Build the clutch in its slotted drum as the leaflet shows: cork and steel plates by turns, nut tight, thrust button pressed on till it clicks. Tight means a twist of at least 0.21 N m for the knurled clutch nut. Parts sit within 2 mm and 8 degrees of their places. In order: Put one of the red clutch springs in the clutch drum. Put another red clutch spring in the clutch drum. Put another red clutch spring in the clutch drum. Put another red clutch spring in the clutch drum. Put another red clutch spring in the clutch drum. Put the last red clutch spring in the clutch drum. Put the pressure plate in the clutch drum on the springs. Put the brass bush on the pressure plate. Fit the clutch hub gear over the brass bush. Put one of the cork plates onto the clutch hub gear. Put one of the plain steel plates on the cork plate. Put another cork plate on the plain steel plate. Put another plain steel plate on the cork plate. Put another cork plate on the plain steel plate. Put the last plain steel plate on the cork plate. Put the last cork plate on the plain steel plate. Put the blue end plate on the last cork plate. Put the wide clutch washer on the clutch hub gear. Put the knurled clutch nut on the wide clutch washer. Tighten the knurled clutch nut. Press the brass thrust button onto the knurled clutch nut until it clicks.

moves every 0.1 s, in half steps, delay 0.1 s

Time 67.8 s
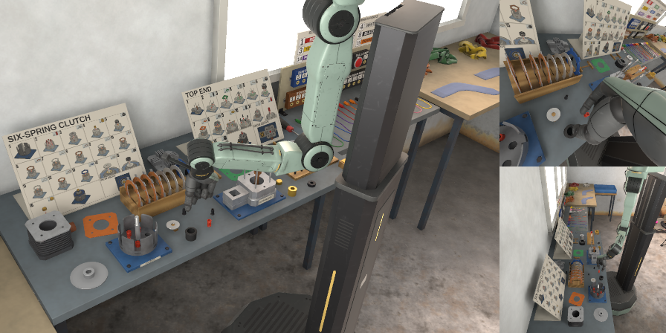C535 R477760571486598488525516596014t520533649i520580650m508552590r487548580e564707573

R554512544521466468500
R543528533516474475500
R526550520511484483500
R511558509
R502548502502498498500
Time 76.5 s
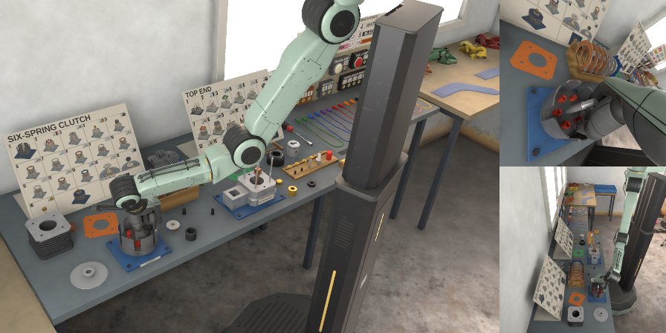C535 R442775546516598488511510599001t520542648i522571650m508554575r487552568e510693552

Rt500499500
Ri500501500
Rt501499500
Ri500501500
hold
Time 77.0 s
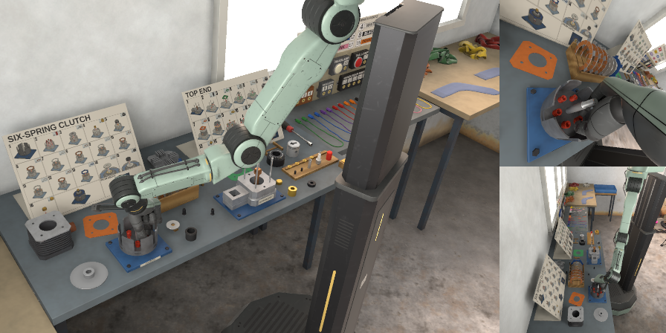C535 R442775546516598488511510599004t520540648i521572650m508554575r487552568e510693552

Rm500500501r500500501
Rt499498500m500500502r500498505
Ri499501500m500499509r500499506
R500498500i499501500m500499506r500499506
R500492500m500499509r500499506
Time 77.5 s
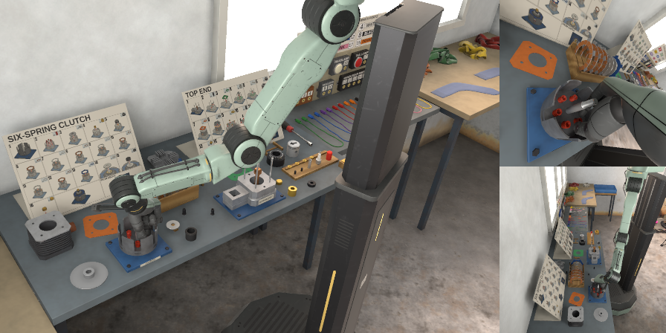C535 R442775546516598488511510599006t519538648i521574650m508553582r487550574e510693552

R500480500i500501500m500500506r500498505
R500462500m500500506r500499504
R502446500498500504500t500495500i499504500
R504434502497500510500t500494500i499505500
R504434502495500518500r500500501
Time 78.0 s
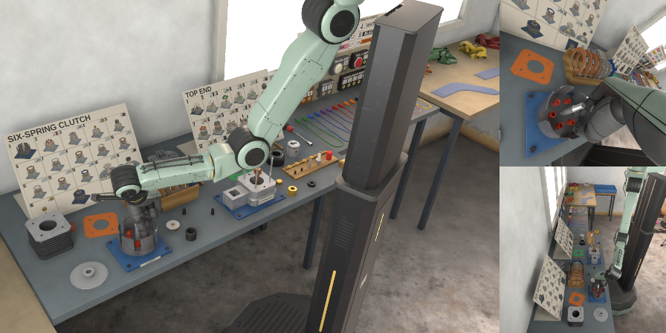C535 R441763546512598487511512599011t519535648i521577650m508553589r487549579e515696554

R504440502494500527500
R506446502494500531500
R501442508492502531500
R489436517489504533500
R471436532486506529500
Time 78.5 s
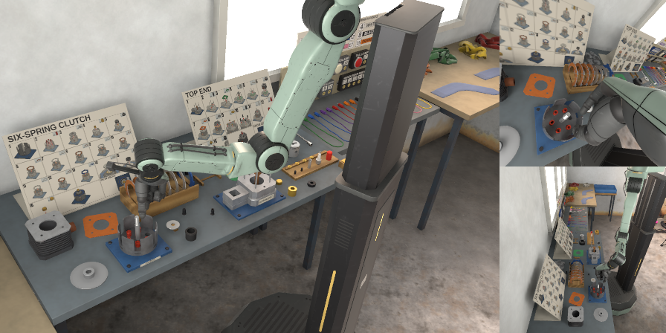C535 R440745547483596480507522597014t519532648i520579650m508553589r487549580e529702560

R450444548488508519500
R434452558487508511500
R427456560487510507500
R425456564486512505500
R429456566486512503500
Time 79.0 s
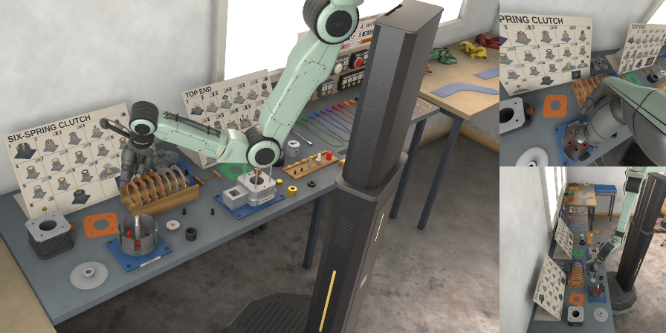C535 R422731562470590469513536592014t519532648i520579650m508553589r487549580e519699565

R433454568486512503500
R433454568484512503500
R433454570484512503500
R436452571484512503500
R440450571482512501500
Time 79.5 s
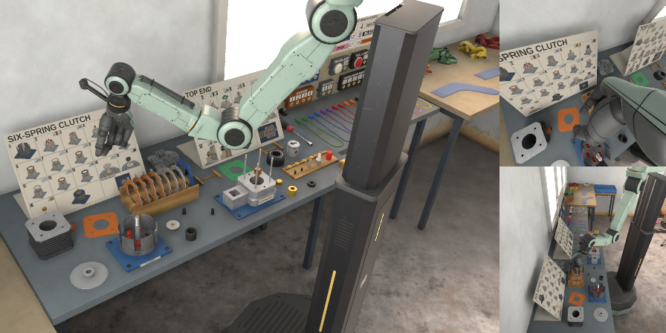C535 R403718581464584459522550584014t519532648i520579650m508553589r487549580e500689574

R442448573482514497500
R446448573481516493500
R452448570481516488500
R457452566481514486500
R464460555485512487500
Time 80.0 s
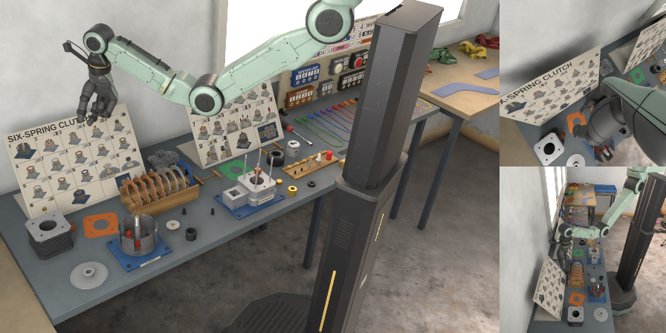C535 R388704600465578449538562569014t519532648i520579650m508553589r487549580e480668589

R472466546487512487500
R475468542487510487500
R477470538489508489500
R481476534491508491500
R488484523495506492500
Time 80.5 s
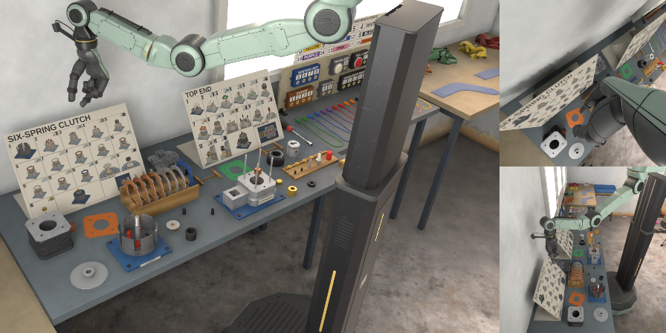C535 R381696611469575442551565557014t519532648i520579650m508553589r487549580e468645599

hold
R500498500
hold
hold
R500494500500500506500
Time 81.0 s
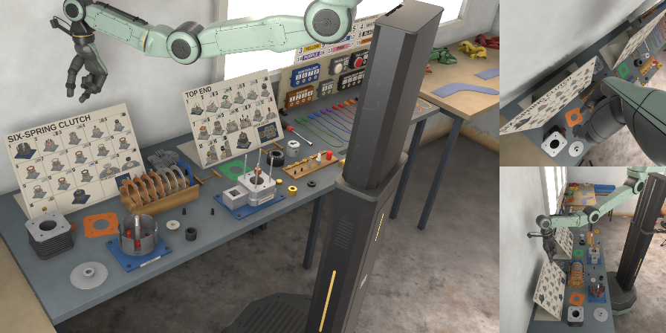C535 R381695612470576442553564556014t519532648i520579650m508553589r487549580e467641600

R502486500503500516500
R504480500504500520500
R506476500506500524500
R506472502506500526500
R510474503506498528500
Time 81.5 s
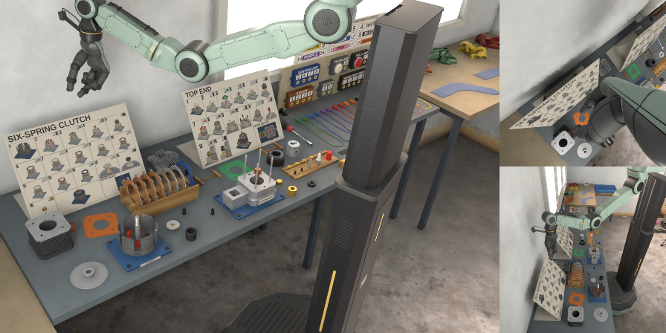C535 R381689613455571446540570559014t519532648i520579650m508553589r487549580e474657598

R521476514512494527500
R538478527518490525500
R556482542526486518500
R571490554531482512500
R577496562533480507500
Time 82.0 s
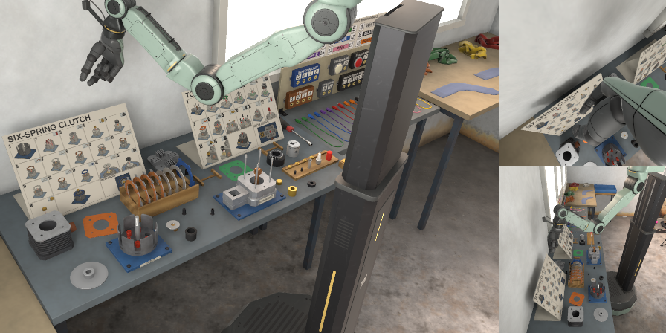C535 R393683622447571455518562576014t519532648i520579650m508553589r487549580e487674598

R579498564533480505500
R579498564532480503500
R579496564532480499500
R579496564532480495500
R577498564532480493500
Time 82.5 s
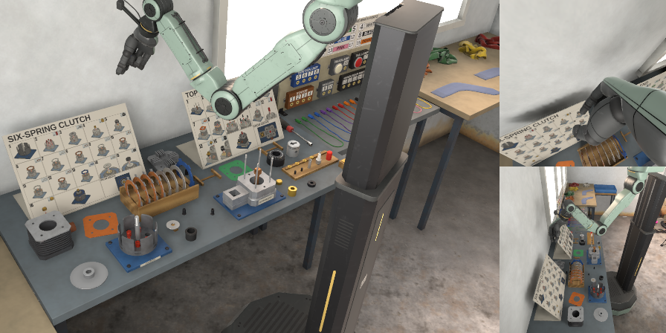C535 R413682639451581467502538592014t519532648i520579650m508553589r487549580e499684600

R577498564531482489500
R577496564529482486500
R575496562529482482500
R575496562528484480500
R575498562524484478500
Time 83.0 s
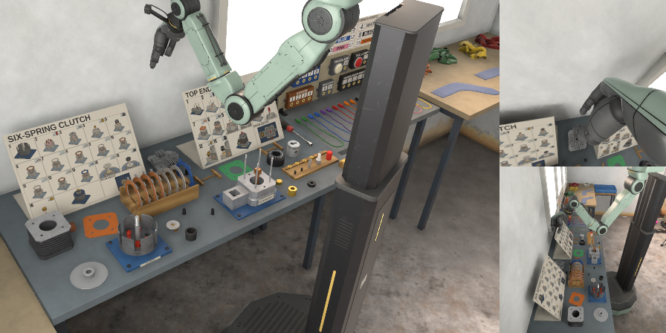C535 R436682657467593485488511599014t519532648i520579650m508553589r487549580e510689603

R575498562522482478500
R575496564520482478500
R575498564518480476500
R575498564514478477500
R575498564512478477500
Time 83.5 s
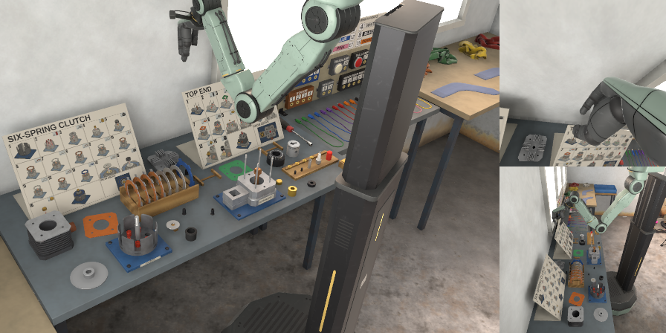C535 R458681675489599500470497595014t519532648i520579650m508553589r487549580e517691609

R575496564510476477500
R575498564506476477500
R577498564504476478500
R578498566504474480500
R578498566505474484500
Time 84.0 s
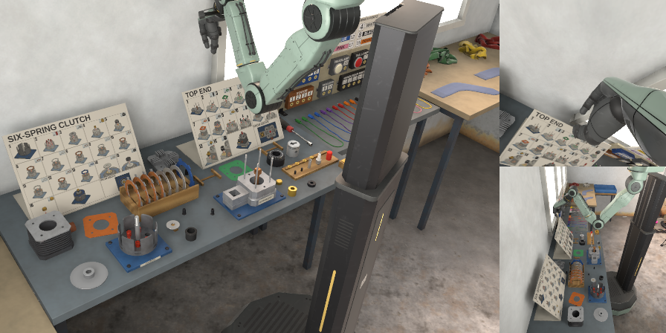C535 R482681696511599507445500584014t519532648i520579650m508553589r487549580e527688621

R577496564503474486500
R579496564501474488500
R579498564501472490500
R580498566500472494500
R580498566498472496500
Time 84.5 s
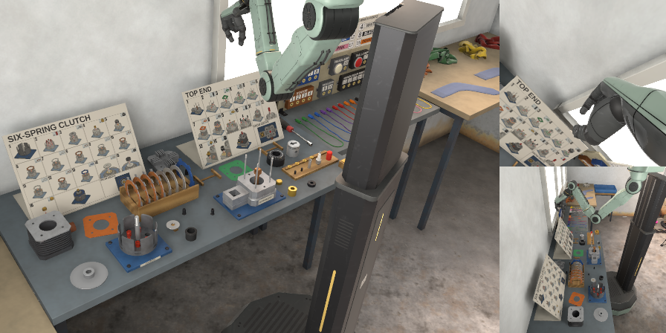C535 R505680714519597512425506566014t519532648i520579650m508553589r487549580e538683634

R580498566498470496500
R582496566500470498500
R581496564500472500500
R581498564500472502500
R581496564500470504500
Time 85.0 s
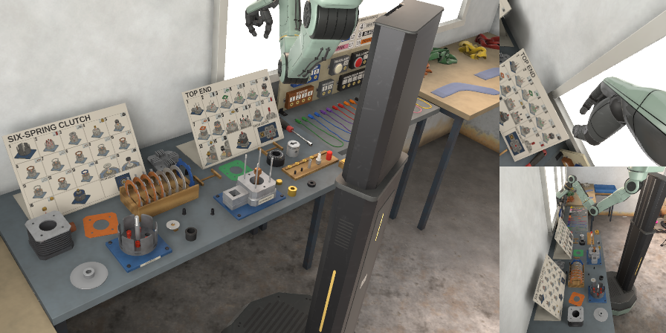C535 R527680733516597516410508542014t519532648i520579650m508553589r487549580e553672648

R582496566500470504500
R575496560500474504500
R566498553500478506500
R560498547500478506500
R551496540502482504500
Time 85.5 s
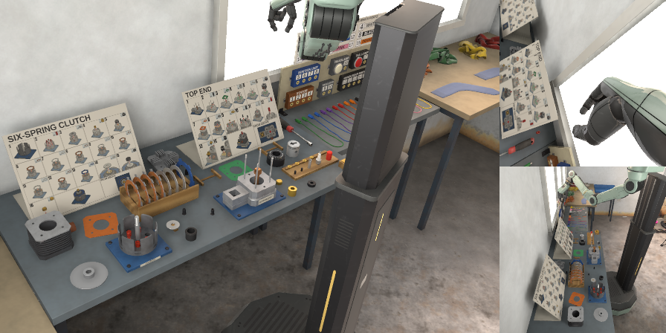C535 R547679749507598518402504517014t519532648i520579650m508553589r487549580e567655660

R545496534502484504500
R541498533500486504500
R536498529500488502500
R530498526502488502500
R524498518502492502500
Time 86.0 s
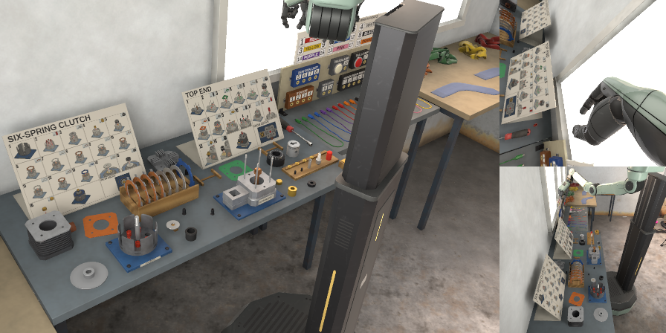C535 R558679758501598519400500504014t519532648i520579650m508553589r487549580e574635668

R513498507
hold
hold
hold
hold
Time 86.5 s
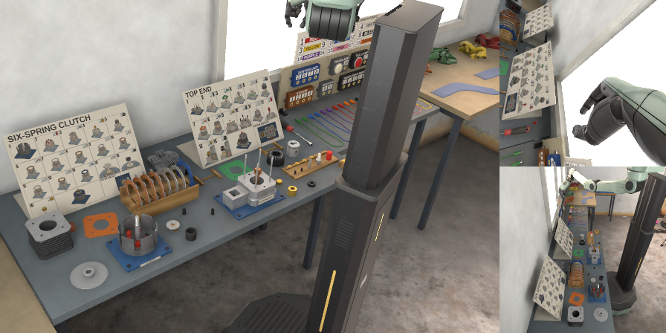C535 R559678759500598519400500502014t519532648i520579650m508553589r487549580e575632668

hold
R500502500
R500508500e500504502
R500514500e500514500
R500522500e500522500
R500528500e500528500
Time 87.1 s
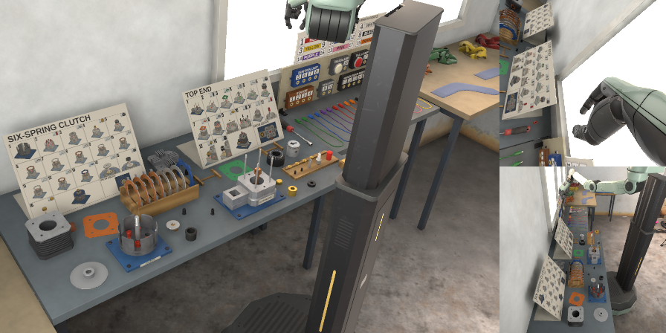C535 R560681759500598519400500503014t519532648i520579650m508553589r487549580e575635668

R500534500e500534500
R498540500e500538500
R498546498e500540500
R500540498e500536500
R500532500e500532500
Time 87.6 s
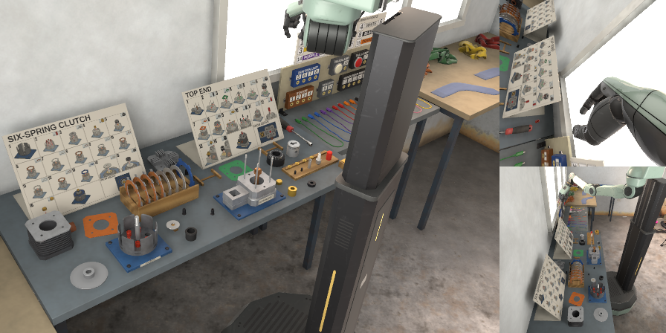C535 R559692759500598519400500502014t519532648i520579650m508553589r487549580e575645668

R500532500e500532502
R500534498e500536500
R500534498e500536502
R500534500e500534502
R500536500e500536502
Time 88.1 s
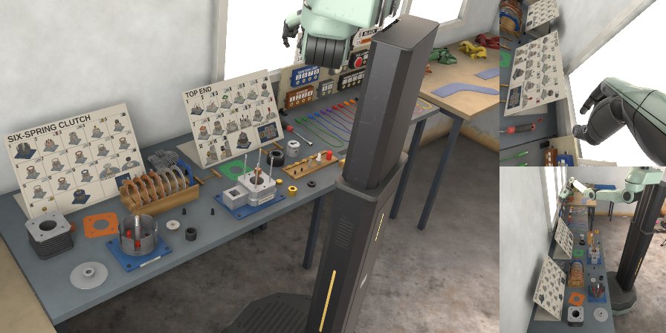C535 R559702759500598519400500502014t519532648i520579650m508553589r487549580e575655668

R500536500e500536500
R500534500e500536500
R500534498e500538502
R500536498e500536500
R500534500e500532500
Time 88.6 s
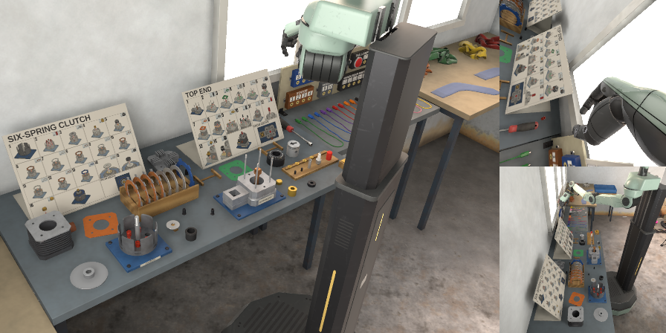C535 R559712759500598519400500502014t519532648i520579650m508553589r487549580e575665668

R500534500e500532502
R500532500e500534502
R500534500e500536500
R498536500e500536500
R498538498e500538502
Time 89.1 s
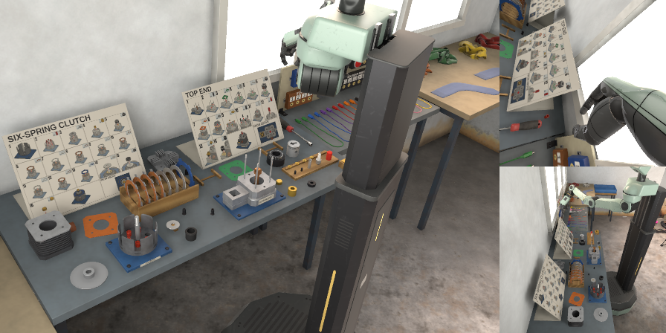C535 R560722759500598519400500503014t519532648i520579650m508553589r487549580e575675668

R500534498e500536500
R500530500e500532500
R500532500e500532502
R500534500e500534500
R500534500e500536500
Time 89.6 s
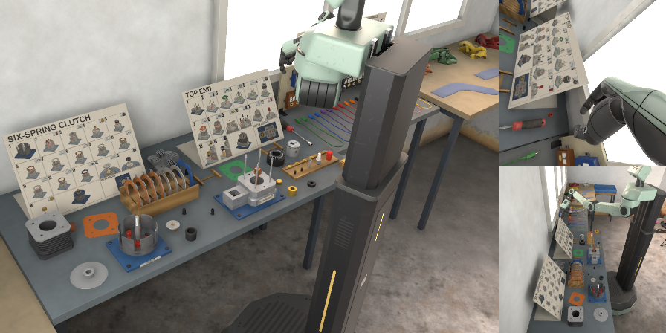C535 R559730759500598519400500503014t519532648i520579650m508553589r487549580e575682668

R500534500e500536500
R500536498e500536500
R500532498e500532500
R500530500e500530500
R500532500e500532502
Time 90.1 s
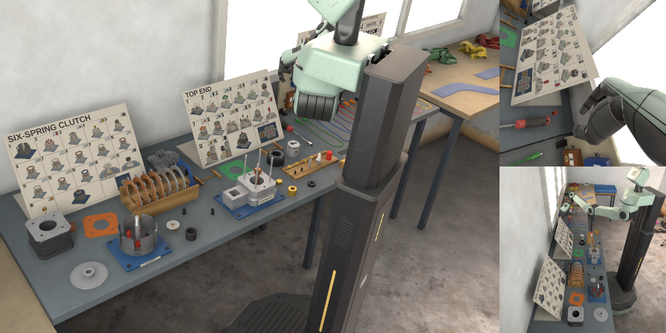C535 R559741759500598519400500503014t519532648i520579650m508553589r487549580e575694668

R500534500e500534502
R500536500e500536500
R500534500e500536500
R500536498e500538502
R500536498e500536500
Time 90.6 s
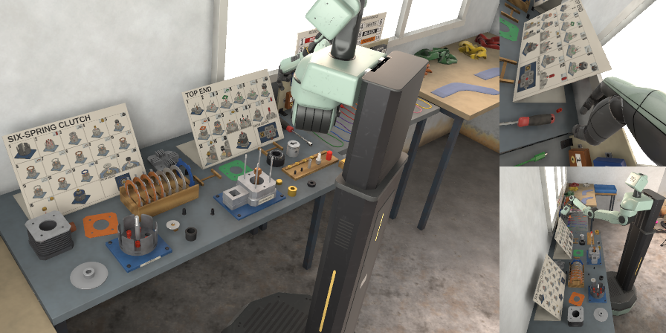C535 R560750759500598519400500503014t519532648i520579650m508553589r487549580e575704668

R500530500e500532500
R500530500e500532502
R500536500e500534500
R500536500e500534500
R500532500e500534500
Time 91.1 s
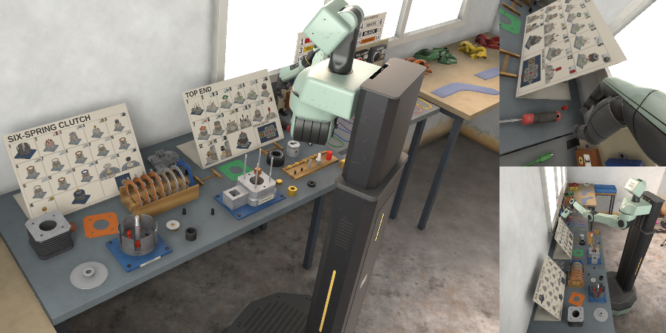C535 R560760759500598519400500503014t519532648i520579650m508553589r487549580e575713668

R498534498e500536500
R498530498e500534502
R500528500e500530502
R500524500e500530502
R500518500e500524502
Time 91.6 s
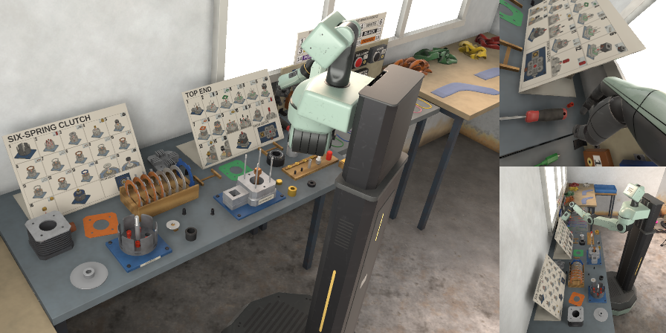C535 R559769759500598519400500503014t519532648i520579650m508553589r487549580e575722668

R500510500e500514502
hold
hold
hold
hold
R482508499502496500500t500502500i500499500
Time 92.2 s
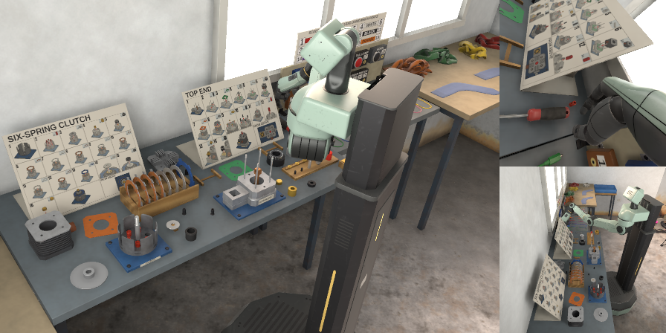C535 R559770759500598519400500503014t519532648i520579650m508553589r487549580e575724668

R464516499502492498500
R456520498502490498500t501506499i501495499m500500498r500500498
R454520498504490498500t500501500i500499500m500500501r500499500
R454520500504492500500t500502500i500498500m499500500r500500499
R458518499502492500500t500498501i500502501m500500501r500500501
